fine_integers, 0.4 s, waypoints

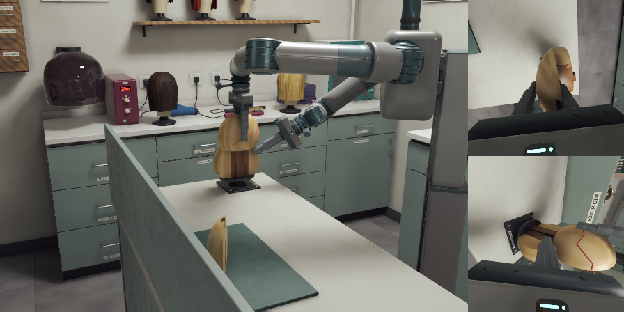R 577 87 153, 78 38 -50, 45 21 87, 0. L 626 135 220, 0 0 -100, 67 -74 0, 49. Base. Camera 94 1742 635, 32 -91 -28, -94 -33 -1
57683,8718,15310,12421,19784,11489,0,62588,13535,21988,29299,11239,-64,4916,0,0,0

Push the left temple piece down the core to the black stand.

57642,8711,15177,12420,19783,11491,0,62603,13567,22349,29282,11230,-66,6616,-1,5,4
